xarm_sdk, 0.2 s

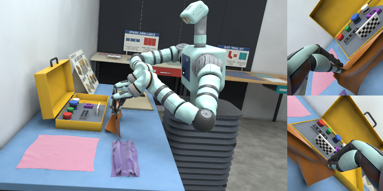R 470 112 112, 16 0 -99, 99 1 16, 0, tips 14 32 105, 19 41 105, 4 40 105. L 470 300 111, 16 0 -99, -99 -1 -16, 0, tips 11 -32 106, 21 -40 105, 1 -42 107. Base. Camera 453 1308 488, -9 -96 -28, -99 7 11
right.set_servo_cartesian([470.1, 111.9, 111.6, 170.8, 0.0, 90.4])
right.set_gripper_position(0)
right.move_thumb(13.6, 32.5, 105.1)
right.move_index(19.0, 40.7, 105.1)
right.move_middle(4.3, 39.9, 104.7)
left.set_servo_cartesian([469.6, 300.1, 111.4, -171.0, -0.4, -89.5])
left.set_gripper_position(0)
left.move_thumb(10.7, -32.2, 106.1)
left.move_index(21.3, -39.9, 104.9)
left.move_middle(1.1, -41.7, 106.9)
base.move(0.0, 0.0, 0.0)

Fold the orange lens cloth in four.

right.set_servo_cartesian([458.6, 111.9, 102.1, 168.8, 0.1, 90.4])
right.move_thumb(14.9, 55.4, 95.4)
right.move_index(15.3, 25.7, 98.4)
right.move_middle(4.3, 34.0, 101.5)
left.set_servo_cartesian([458.0, 300.1, 101.7, -169.1, 0.1, -89.5])
left.move_thumb(14.3, -55.6, 98.4)
left.move_index(16.6, -30.2, 100.9)
left.move_middle(3.6, -32.6, 102.2)
